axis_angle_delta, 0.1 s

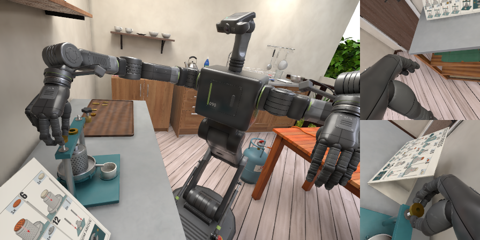R 683 -194 255, 0 2 -100, 75 67 1, 22, tips 15 27 124, 24 62 126, 6 64 125, -10 43 56, -22 42 51. L 345 367 294, 0 0 -100, -100 1 0, 96, tips 15 12 123, 21 -106 124, 4 -106 125, -13 -107 122, -28 -104 102. Base. Camera 835 276 535, -76 -50 -42, -59 80 13

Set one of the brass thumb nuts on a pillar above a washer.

right position: -0.1 -0.2 0.0; gripper: 0.7; thumb: 0.2 1.4 -0.4; index: -0.1 -0.8 -0.2; middle: 0.0 -0.5 -0.2; ring: 0.0 0.0 0.0; little: 0.0 0.0 0.0
left position: 0.0 0.0 0.0
base: 0.0 0.0 0.0
